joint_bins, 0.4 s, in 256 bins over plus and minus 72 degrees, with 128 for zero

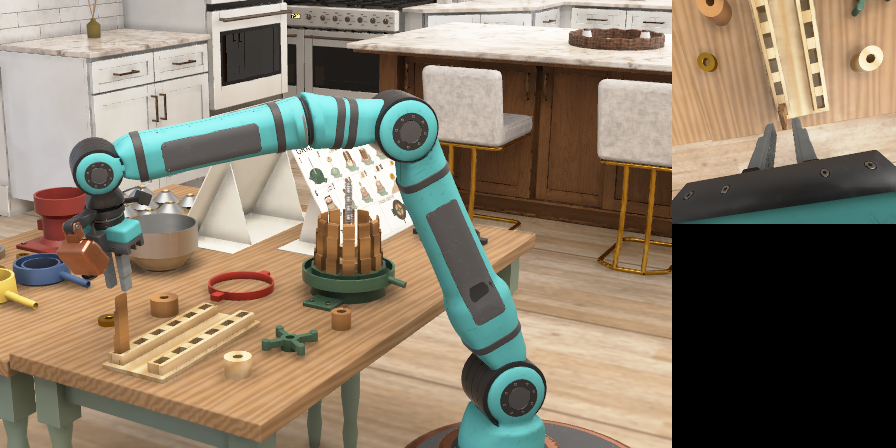R joints -39 19 80 -7 88 -44, 670 451 166, -2 -18 -98, -99 11 0, 23. Camera -358 1987 798, 35 -89 -28, -93 -37 0

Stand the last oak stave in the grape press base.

128 128 128 128 128 128 53
